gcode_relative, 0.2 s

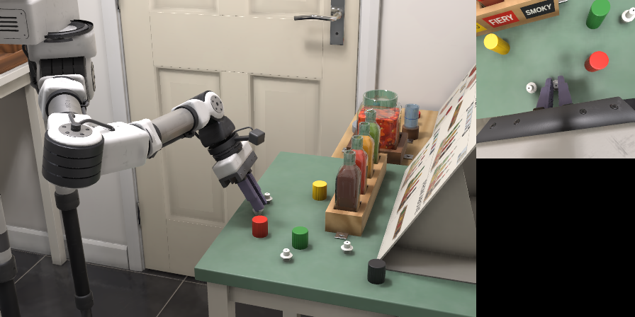R 634 3 28, 50 -5 -87, -9 -100 0, 11. Base. Camera 892 -1272 712, -21 89 -41, 98 22 -3

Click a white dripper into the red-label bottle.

G91 G1 X1.4 Y0.5 Z4.5 A0.0 B0.0 C0.2 S0.0
